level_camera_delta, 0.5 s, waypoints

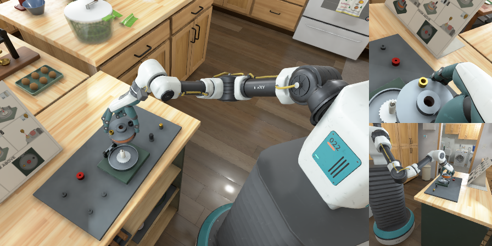R -175 668 511, 0 94 -34, -100 0 1, 84, tips 15 -2 125, 24 101 126, 6 94 125, -10 42 56, -22 41 51. Camera 798, 4 77 63, 100 -6 0

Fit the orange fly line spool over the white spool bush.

R502500445499445500485t500520501i499491502m500487499r500499500l501500501
